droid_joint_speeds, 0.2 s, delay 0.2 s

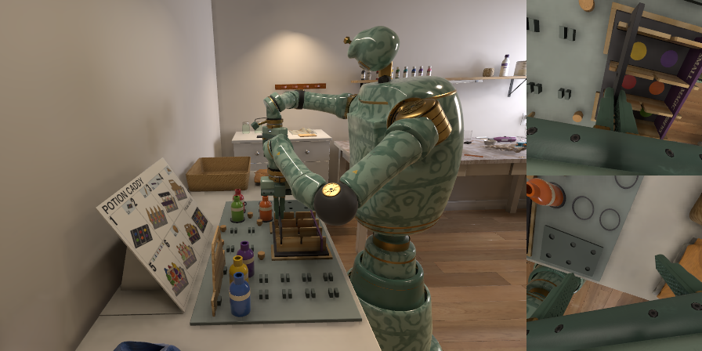R joints 107 53 -95 122 130 -108 69, 414 -214 205, 0 0 -100, 57 -82 0, 110. L joints 65 32 -66 114 114 -132 31, 418 117 99, 0 -1 -100, -100 1 0, 4. Torso joints 307. Base. Camera 470 970 496, -1 -95 -30, -100 1 -3

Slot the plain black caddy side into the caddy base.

[0.00, 0.00, 0.00, 0.00, 0.00, 0.00, 0.00, 0.00, -0.07, -0.01, 0.01, -0.02, -0.10, 0.03, -0.05, 1.00, 0.000, 0.000, 0.000, 0.00]
